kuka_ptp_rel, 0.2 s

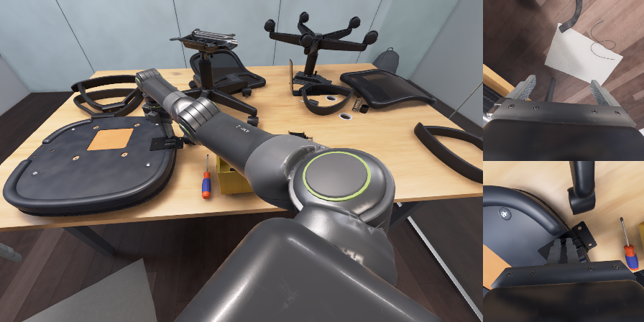R joints 71 22 21 17 -94 -117, 724 -341 99, 0 0 -100, -94 -34 0, 11. L joints 49 11 69 14 -116 8, 640 235 67, 0 0 -100, 0 100 0, 110. Torso joints 625. Camera 109 -61 587, 44 -53 -72, -76 -65 0

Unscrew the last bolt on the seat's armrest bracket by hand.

R: PTP_REL {A1 -1.16, A2 -0.05, A3 2.64, A4 -0.04, A5 -1.10, A6 -25.20}
R: GRIP(20.8)
